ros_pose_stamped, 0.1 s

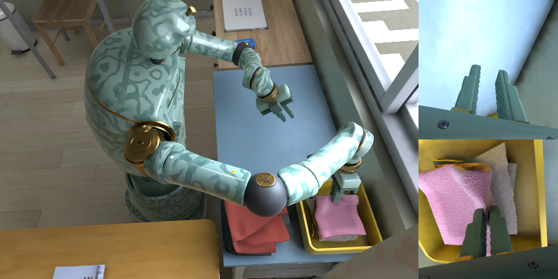R 627 -302 881, 0 -33 -94, -2 94 -33, 7. L 533 -5 890, 57 -10 -82, 82 5 56, 20. Base. Camera 303 -620 1695, -5 55 -83, 100 -1 -6
right_pose: {position: {x: 0.6266, y: -0.3018, z: 0.8807}, orientation: {x: 0.008, y: -0.986, z: 0.166, w: 0.003}}
right_gripper: {position: 0.0066}
left_pose: {position: {x: 0.5332, y: -0.0051, z: 0.8903}, orientation: {x: 0.668, y: 0.680, z: 0.172, w: 0.248}}
left_gripper: {position: 0.0198}
base: {forward: 0.0000, left: 0.0000, turn_left: 0.000}

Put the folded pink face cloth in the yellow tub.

right_pose: {position: {x: 0.6268, y: -0.2987, z: 0.8683}, orientation: {x: 0.007, y: -0.992, z: 0.123, w: 0.000}}
right_gripper: {position: 0.0046}
